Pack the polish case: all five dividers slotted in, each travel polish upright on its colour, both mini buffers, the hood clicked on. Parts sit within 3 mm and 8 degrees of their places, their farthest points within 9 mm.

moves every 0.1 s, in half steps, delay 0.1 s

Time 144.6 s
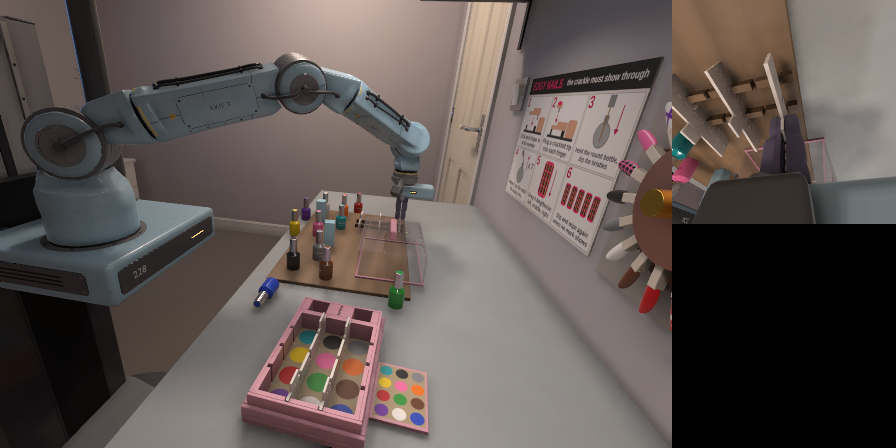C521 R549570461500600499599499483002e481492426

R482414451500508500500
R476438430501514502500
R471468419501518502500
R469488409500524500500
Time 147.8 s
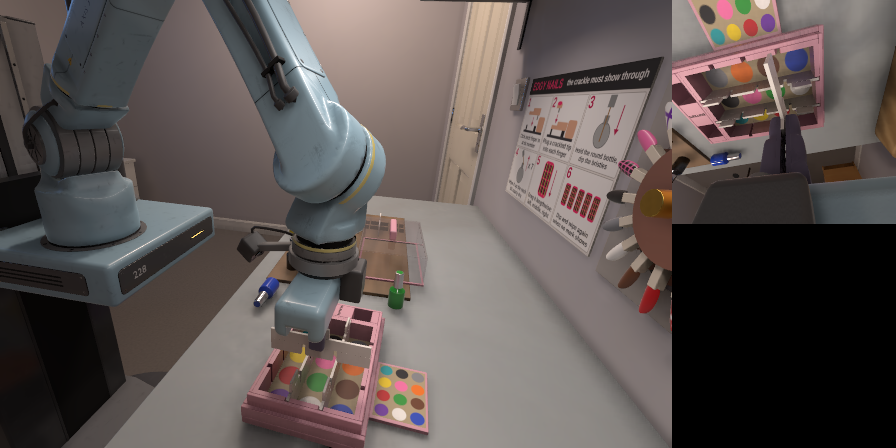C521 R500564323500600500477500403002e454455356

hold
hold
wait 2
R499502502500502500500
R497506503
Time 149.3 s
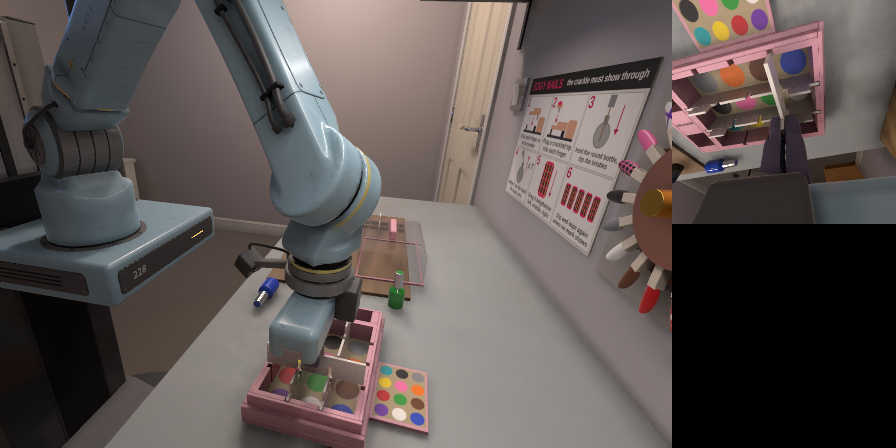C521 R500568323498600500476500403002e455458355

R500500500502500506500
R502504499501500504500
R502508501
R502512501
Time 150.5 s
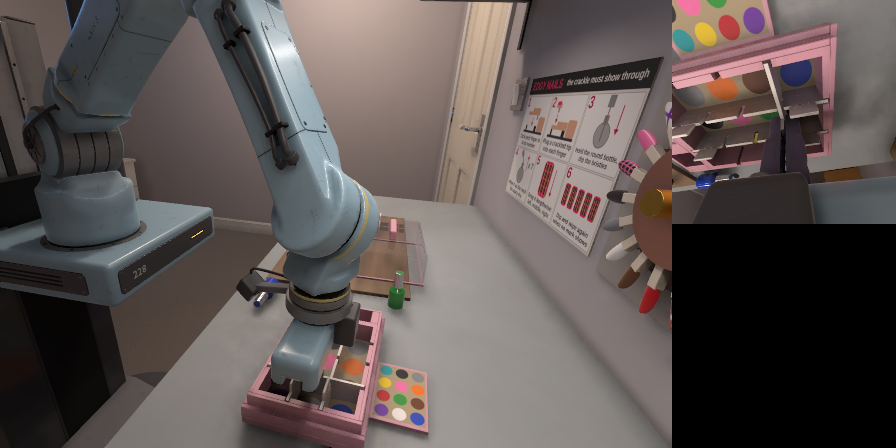C521 R500576323499600500477500403002e459462353

R500500500
hold
hold
R500498500502500499510
R500498500502500499506
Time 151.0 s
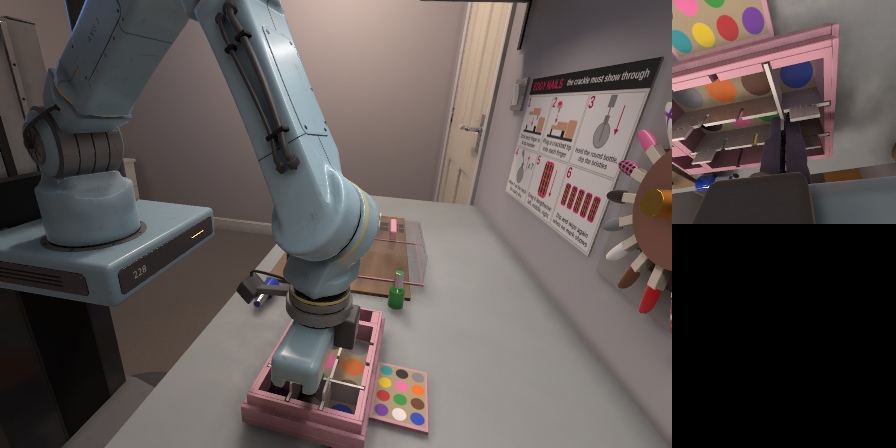C521 R500577323499600500477500403002e459463353

R500500500
hold
hold
hold
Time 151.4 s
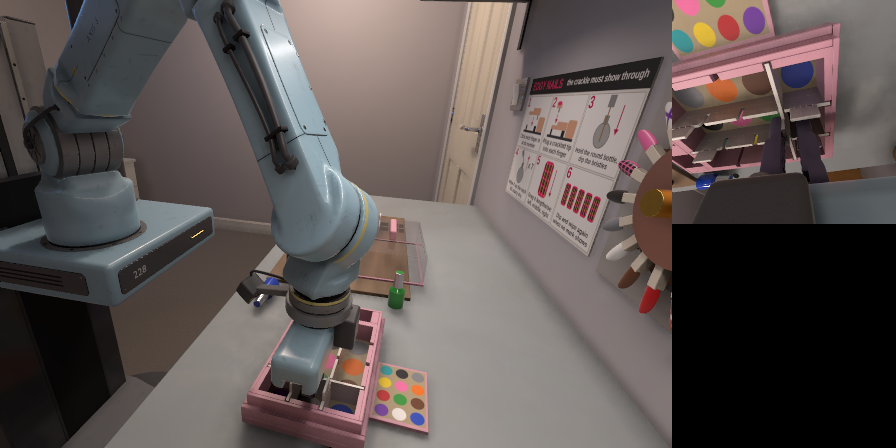C521 R500577323499600501477501403012e459463352

R501486502
R502468508
R502448516
R506436528500496500500
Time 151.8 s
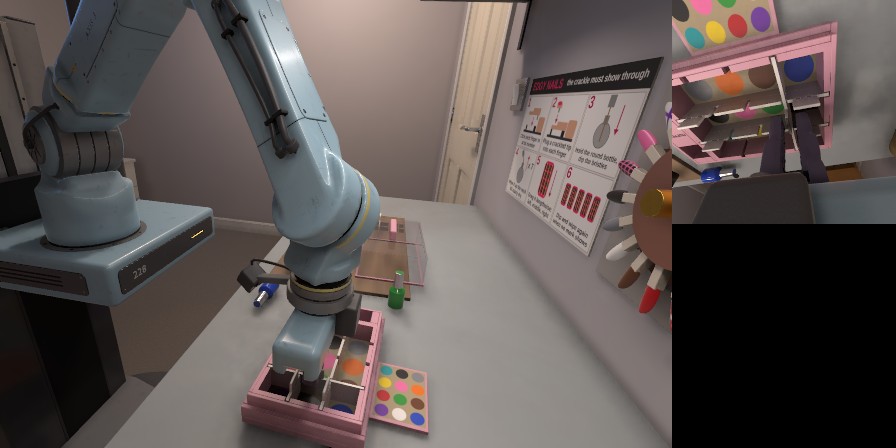C521 R500572324499600501477501403012e457461354

R514444556500490500500
R522462585500482500500
R525482599500476500500
R525494599500474500500
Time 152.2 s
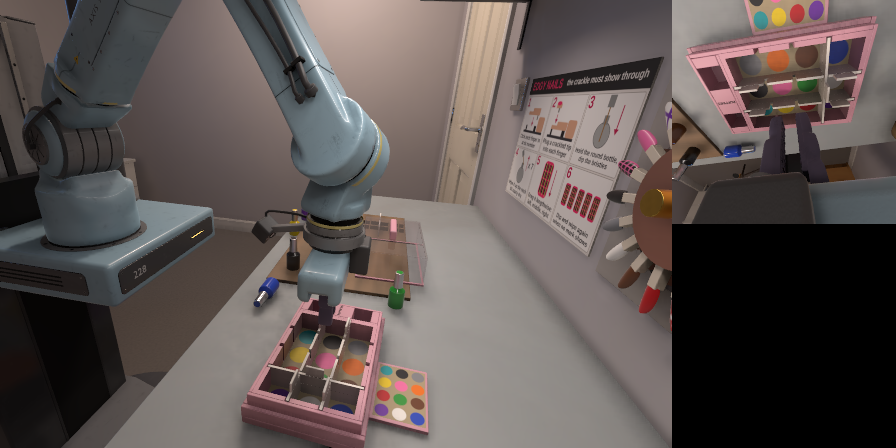C521 R504561338500600500487500401012e454452363

R525500597500470500500
R522500596500468500500
R521500590500468500500
R522500587500468500500
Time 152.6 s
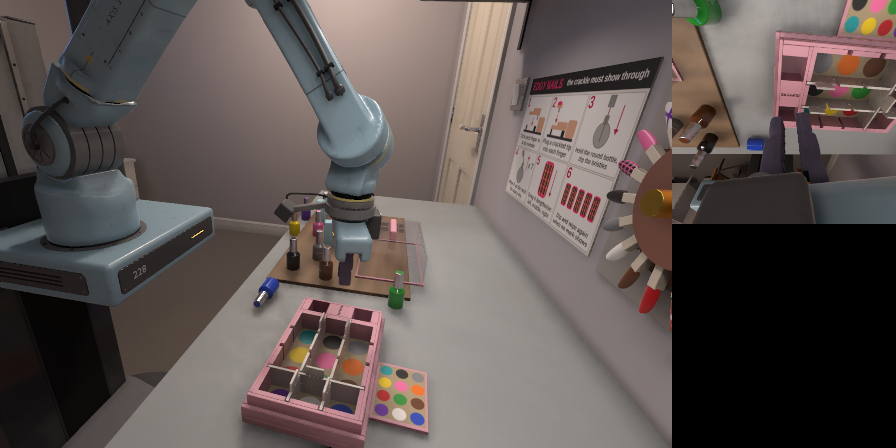C521 R509561359500600500510500400012e456450373

R522500585500466500500
R522500585500466500500
R521502583502466499500
R520500581500464500500
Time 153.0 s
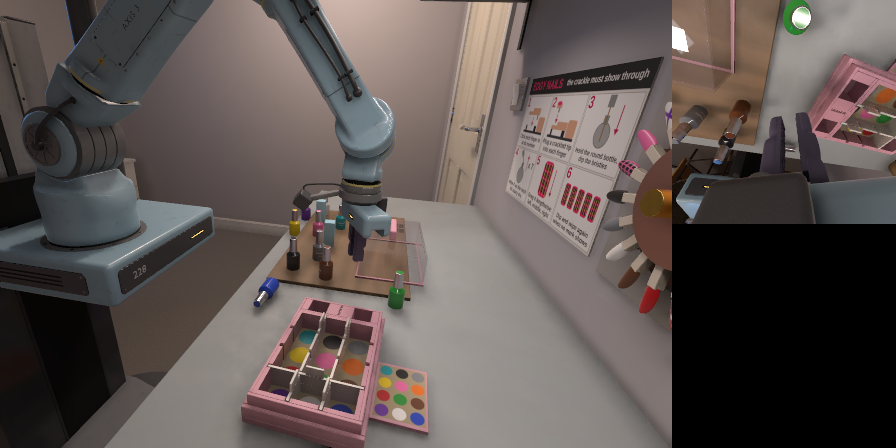C521 R514561378500600500534500406012e459450382

R520500580500464500500
R520500580500466500500
R520500580502466499500
R520500581502464499500
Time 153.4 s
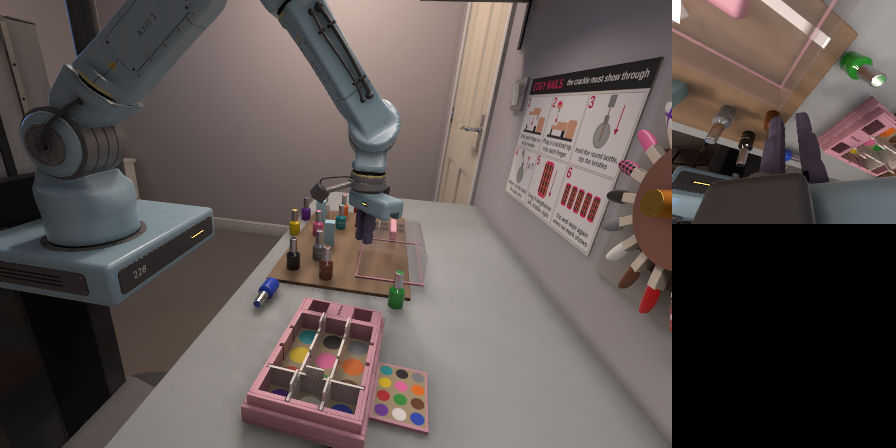C521 R518561396500600500558500419012e461452389

R520502580500464500500
R520500581500466500500
R522500585500466500500
R522500585500466500500
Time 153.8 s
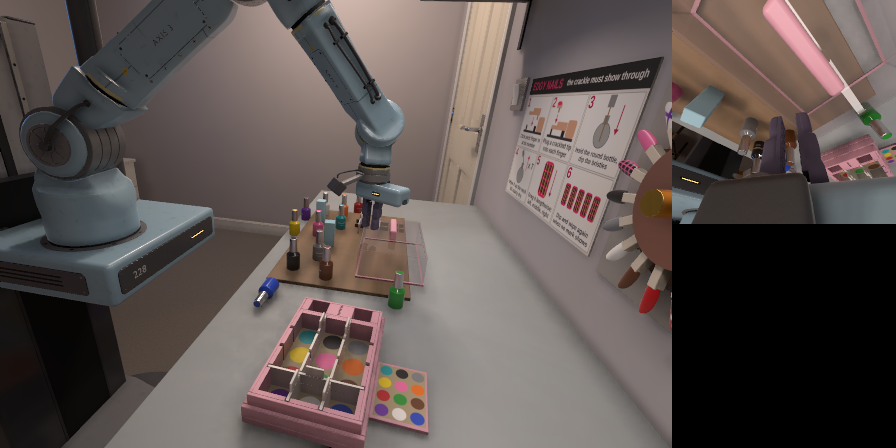C521 R522561414500600500578500437012e464455397

R522500587500466500500
R522500587500468500500
R524502593502468499500
R522502596502470499500
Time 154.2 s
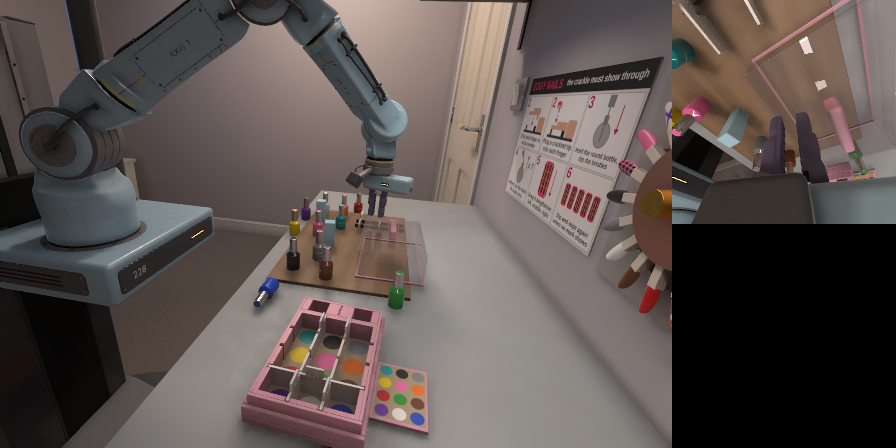C521 R527561433500600499591500459012e468460406

R523500599500470500500
R523502599500474500500
R523516589500480500500
R519528576499486498500
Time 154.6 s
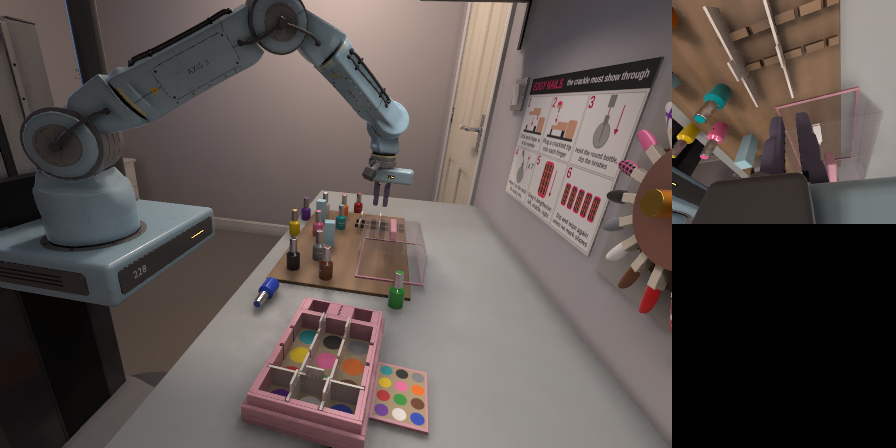C521 R533562454500600500598500479012e472469417

R511534549502492499500
R506530521502496499500
R503518503
hold
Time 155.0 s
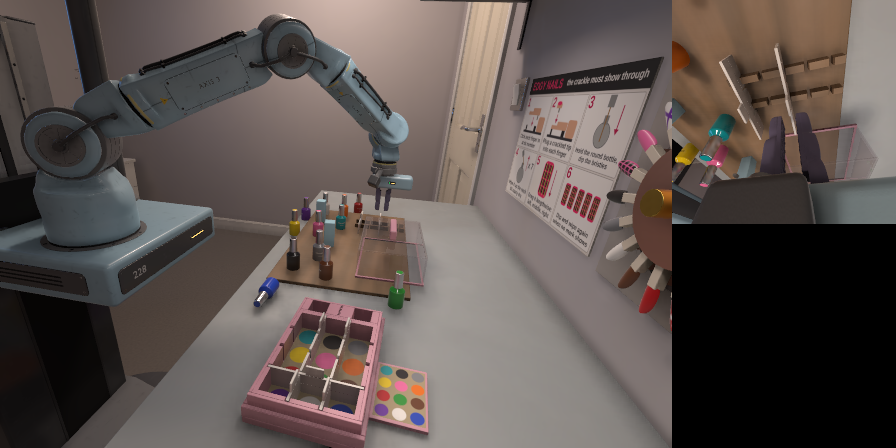C521 R535568463500600500599500484012e475478424

hold
hold
R500512500500502500500
R501522502
R502530501
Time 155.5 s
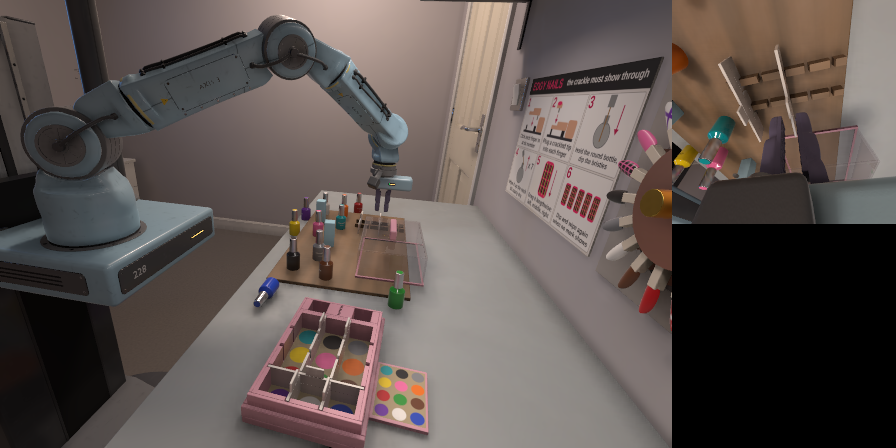C521 R535569463500600500599500484012e476479424

R504530501
R504528499
R504524499
hold
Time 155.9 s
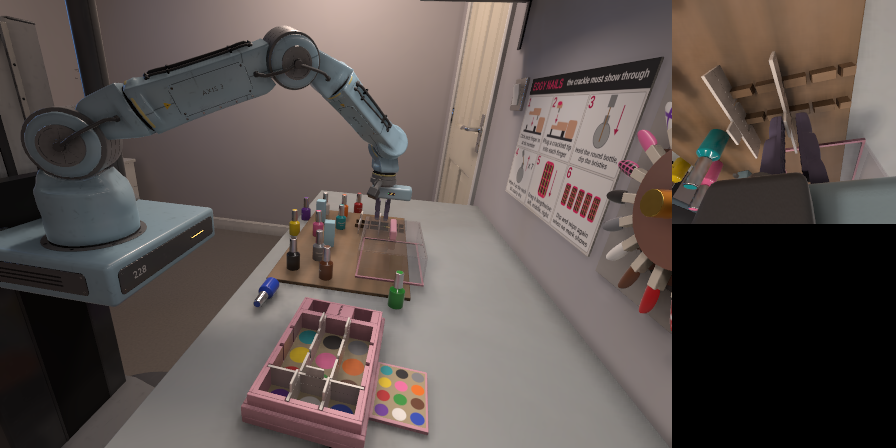C521 R536576463500600500599500483012e477483425

R502506499
R500500500500500500488
hold
hold
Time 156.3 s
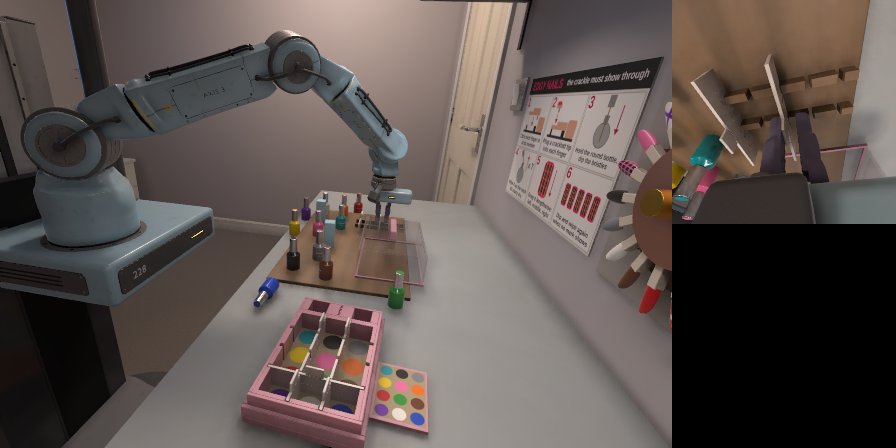C521 R536577463500600500599500484011e478484425

hold
hold
hold
R500488500
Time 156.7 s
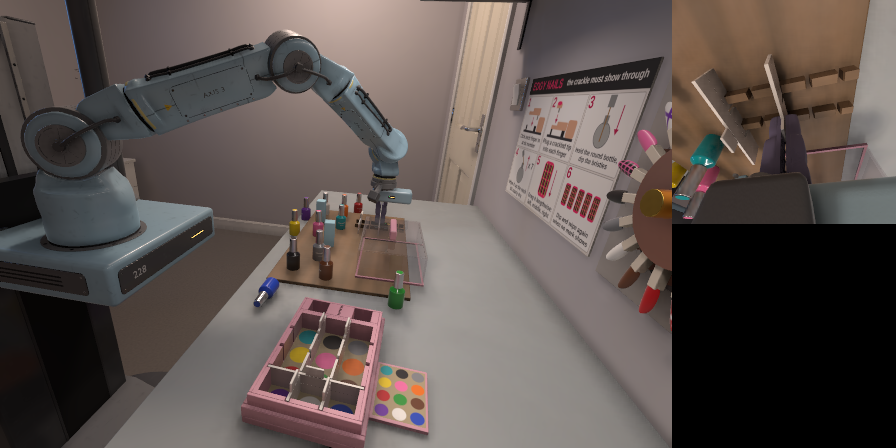C521 R536577463500600500599500484002e478484425

R500472500
R499446496
R497426490500502500500
R495412474500506500500
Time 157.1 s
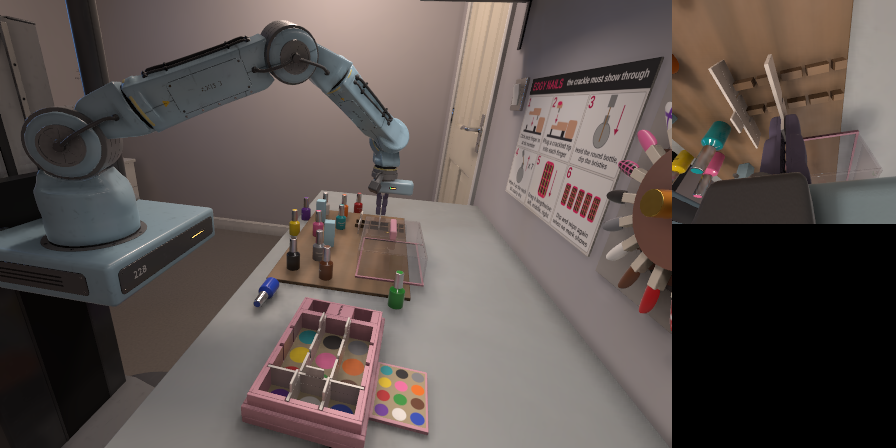C521 R536569463500600500599500483002e476480424

R490410457498508501500
R485430438498512501500
R482456426500518500500
R480480414500522500500
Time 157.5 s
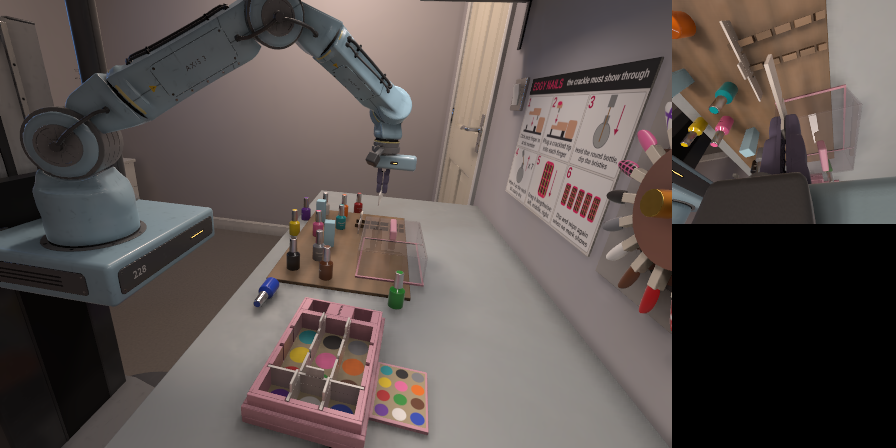C521 R533552452500600499597499476002e470467418

R477494409500526500500
R475500411501530502500
R478500413501532502500
R479500417500532500500
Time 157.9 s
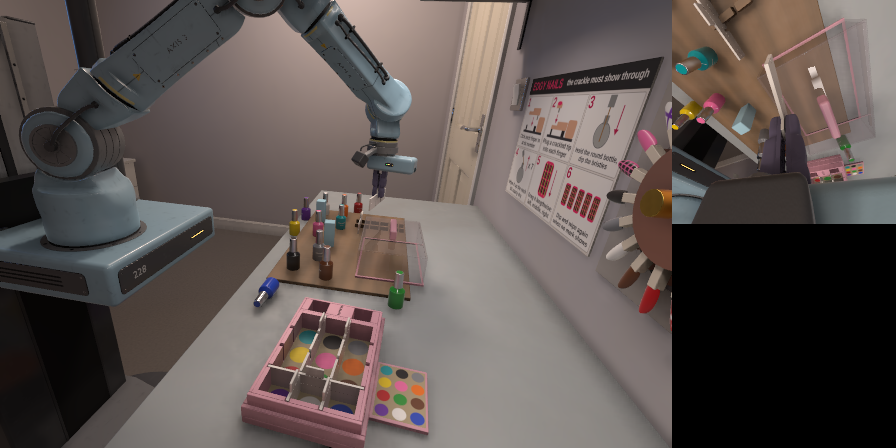C521 R528551433500600500590500456002e465457407

R480500419500532500500
R480498420500534500500
R481498422500534500500
R479500425500534500500
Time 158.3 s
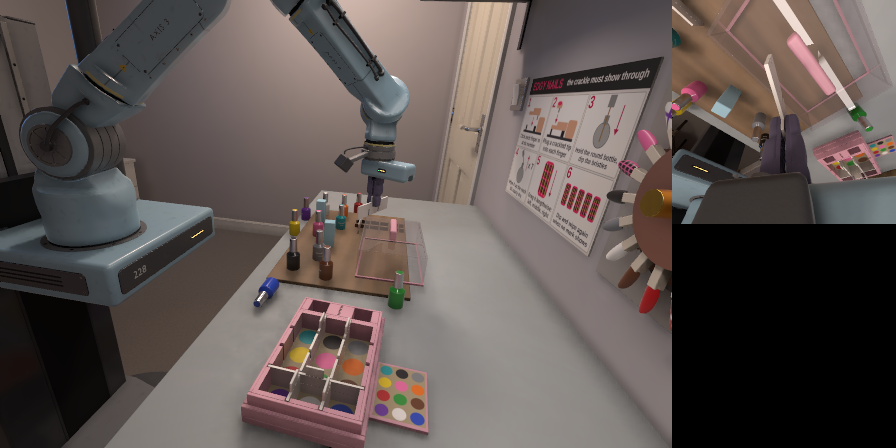C521 R523551415500600500576500435002e461452399

R482500426500534500500
R482500426500534500500
R482500426500534500500
R482500426498532501500
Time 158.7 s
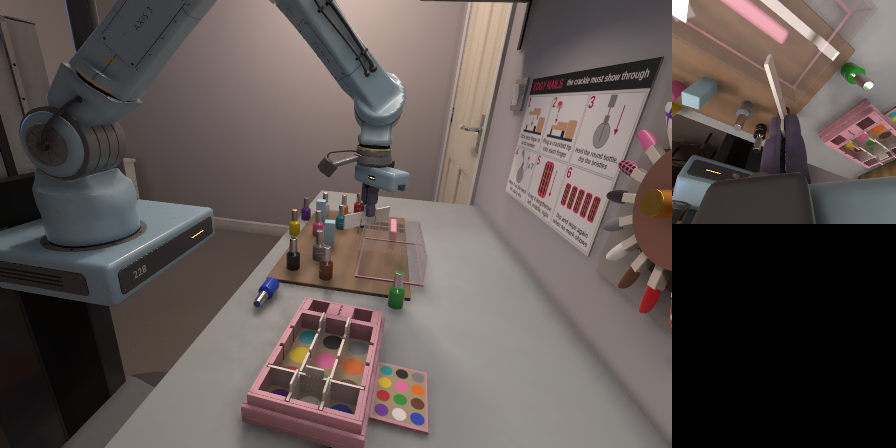C521 R519551399500600501557500418002e457448392

R481500424498534501500
R481500424500534500500
R479502425500534500500
R481504422500534500500
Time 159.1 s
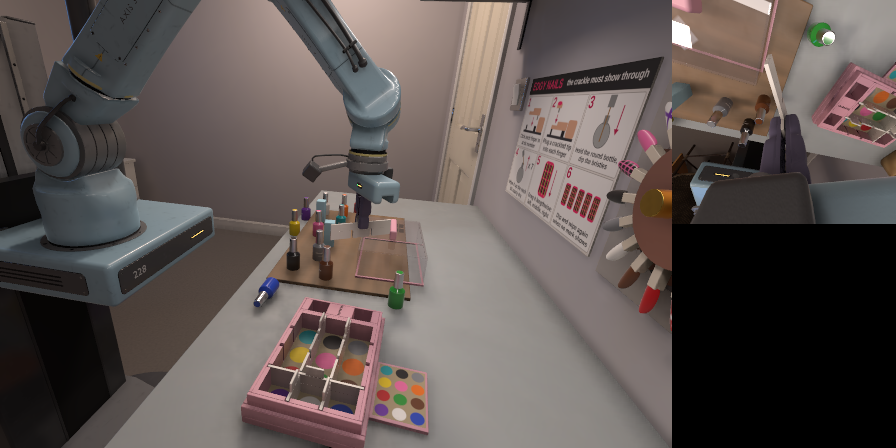C521 R515551382500600500534500406002e455446386

R481506424500532500500
R480508420500532500500
R480510419500532500500
R478514413500532500500
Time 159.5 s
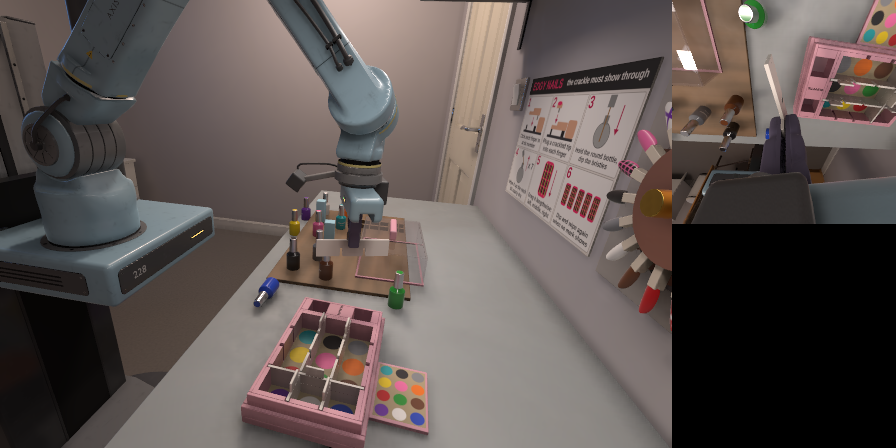C521 R511552365501600500509500400002e453446380

R478516413500530500500
R477522409500528500500
R477528409500524500500
R478538415500520500500
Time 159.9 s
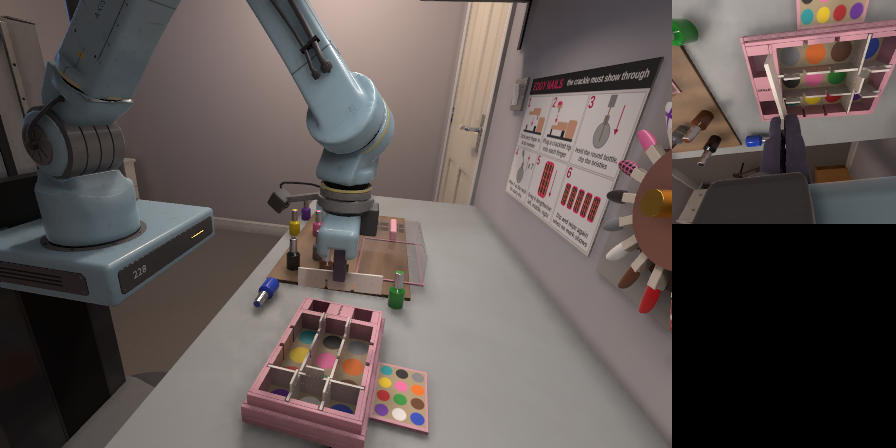C521 R506557345501600501487501401002e453448371

R482542428498516501500
R487540454
R494532479500504500500
R498516494
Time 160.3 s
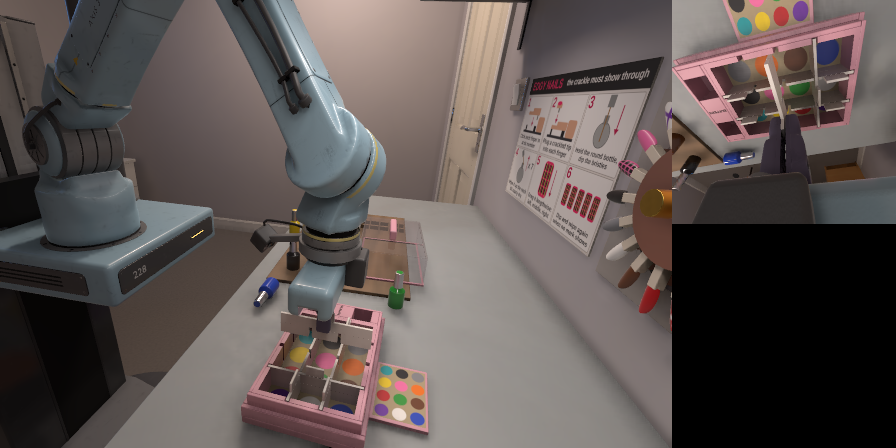C521 R502565332500600500478500403002e455454361

hold
hold
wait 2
R500502500501500502500
R500506500501500504500
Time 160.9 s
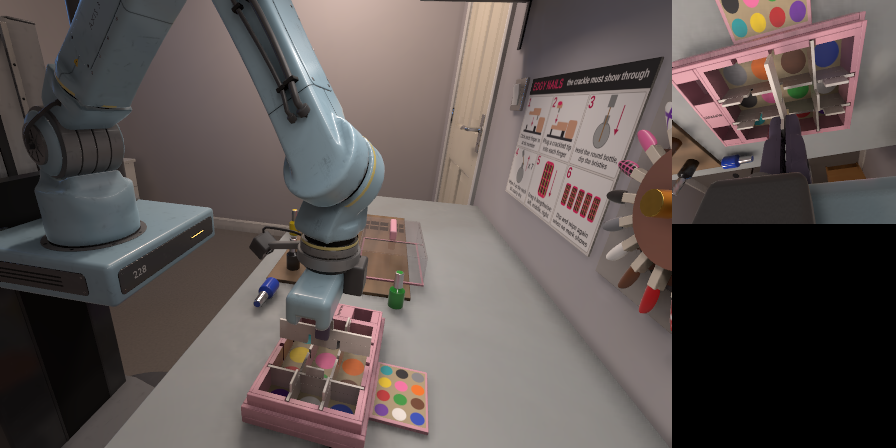C521 R502566331500600500477500403002e456455360

R500508500502500506500
R500506500500500506500
R500508500499500504500
R502512501
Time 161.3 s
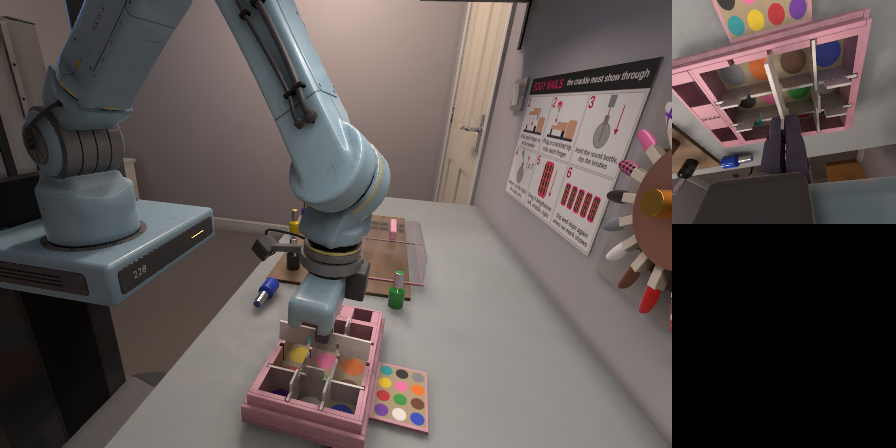C521 R502568331497600501477500403002e457457360

R504512499
R504512499
R500512500499500496500
R498516501498500494500
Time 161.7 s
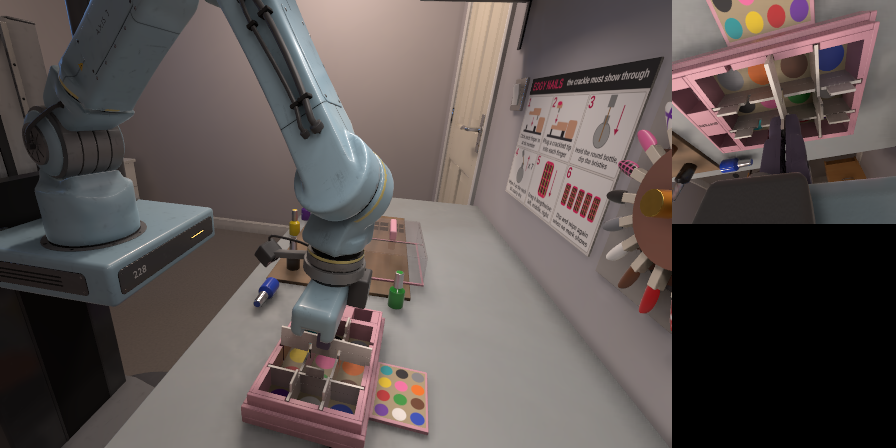C521 R503570331496600501477500403002e459458360

R498524501500500494500
R498532501501500496500
R500534500
R501528502
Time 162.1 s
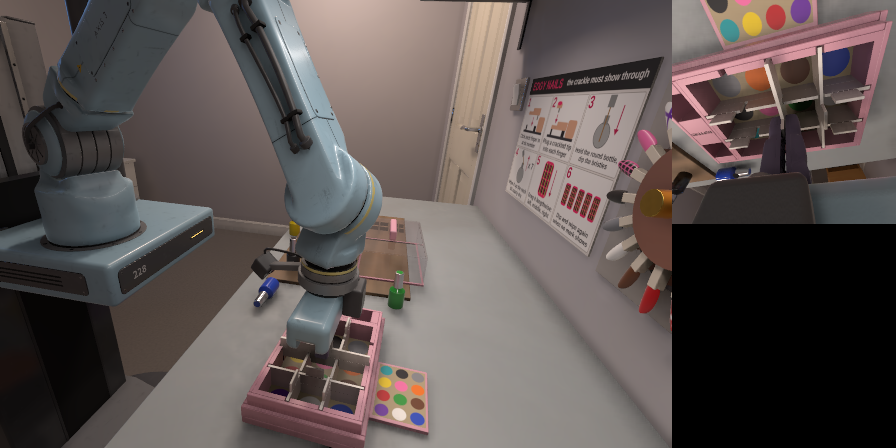C521 R502574331501600500477500403002e459460358

R501512502
R500500500
hold
hold
